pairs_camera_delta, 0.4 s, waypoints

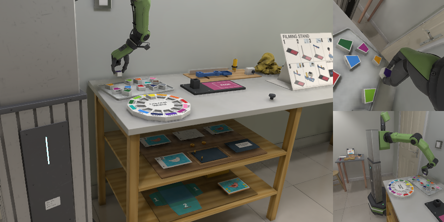R -243 -202 1530, -20 80 56, -85 14 -51, 17, tips 15 24 124, 15 68 125, 6 45 64, -10 42 56. Base. Camera 488, 6 -92 -38

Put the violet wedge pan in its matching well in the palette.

position x=+3 y=-45 z=-18 rotation rx=+0.0 ry=+0.2 rz=+0.1 grip=-15 thumb thumb_x=+0 thumb_y=+9 thumb_z=-2 index index_x=+1 index_y=-9 index_z=-2 middle middle_x=+0 middle_y=+0 middle_z=-1 ring ring_x=+0 ring_y=+0 ring_z=+0 | base forward=+0 left=+0 turn_left=+0.0
